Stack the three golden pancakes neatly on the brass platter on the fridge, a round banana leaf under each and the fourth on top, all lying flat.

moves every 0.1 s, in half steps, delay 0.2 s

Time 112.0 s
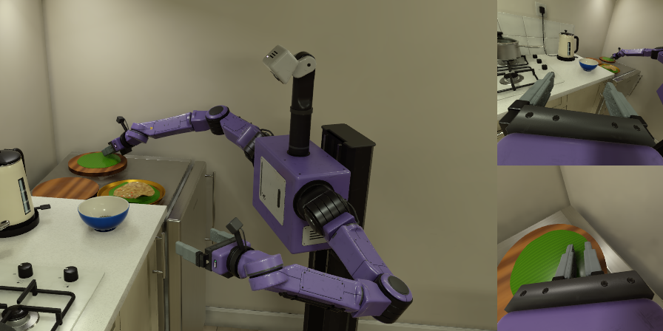C522 R360724828428555542551500586019e478671786 L476670556427507568568505573094e588698546

R500504502500500500496
hold
R500504500500500498497
hold
R500504500500500498497
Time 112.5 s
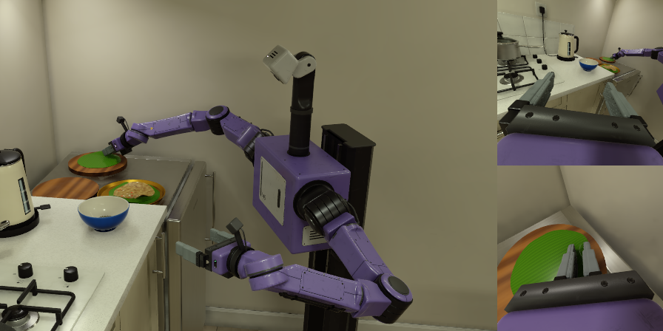C522 R360724828428555542551500586013e479671787 L476670556427507568568505573094e588698546

hold
R500504502500500500497
hold
R500504502500500500497
hold
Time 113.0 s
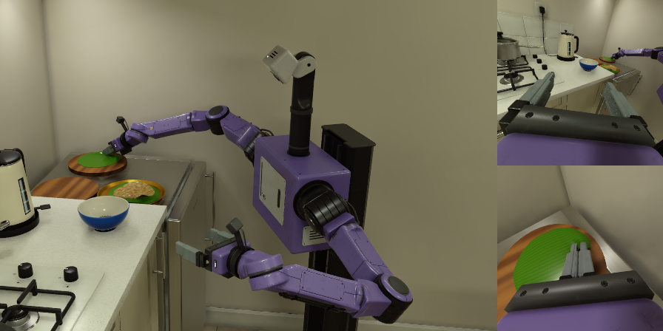C522 R360724828428555542550500586004e478671786 L476670556427507568568505573094e588698546

hold
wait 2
R500492500500500498509
R500478498
R495450492498500500500
R491426485
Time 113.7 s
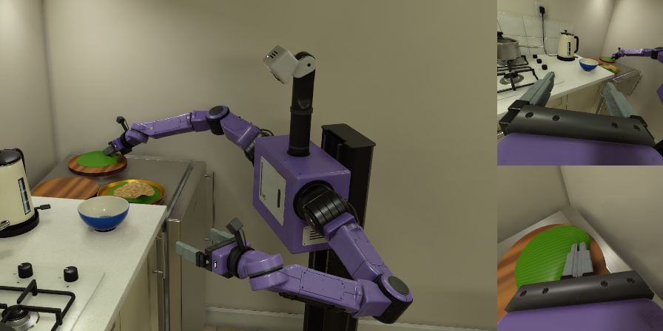C522 R360723828428555542550500586003e479671787 L476670556427507568568505573094e588698546

R486400475
R483384469
R485374463
R488376453
R501394432500498500500
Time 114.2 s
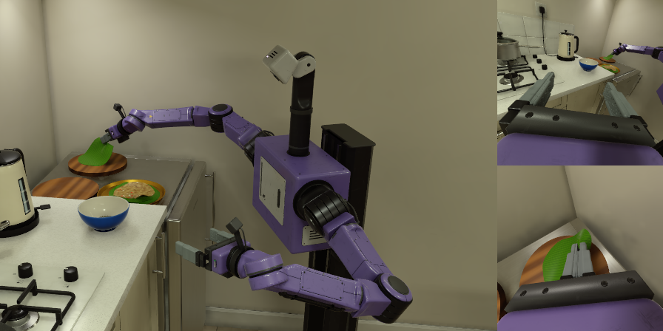C522 R358707825428555542550501586003e480669787 L476670556427507568568505573094e588698546

R517418408500494498500e515502511
R533452387500492498500e524534520
R542476378500492498500e526552522
R548492376498492498500
R550498376498492496500
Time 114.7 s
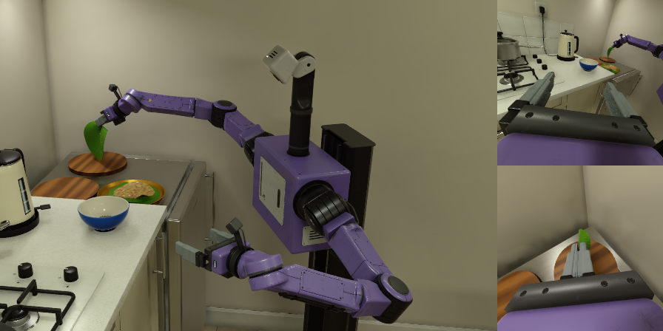C522 R359686808427556540548500588003e482667788 L476670556427507568568505573094e588698546

R552498373498492496500
R552500371498492496500
R552500371498492496500
R550502372498492496500
R550502372500492496500
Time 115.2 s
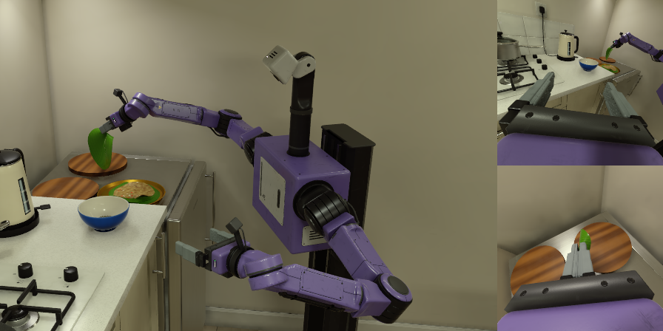C522 R370684781426557535543500590003e486675791 L476670556427507568568505573094e588698546

R552502371500490496500
R552502371498490496500
R552502369498490496500e477462486
R552504369498492496500e468452476
R550504370498492496500e466446473
